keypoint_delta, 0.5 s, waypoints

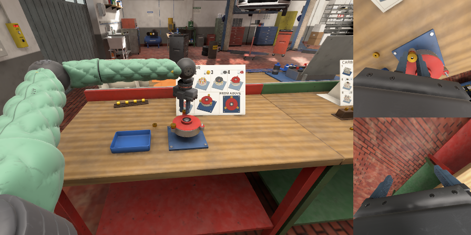R 787 281 141, 0 100 0, -86 0 51, 110. L 38 392 683, 0 100 0, 80 0 -59, 23. Head 31 32. Camera 504, 0 54 84, 100 0 0

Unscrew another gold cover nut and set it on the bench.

R500500500500500501500500500 L501500501483500535516500466 E500500
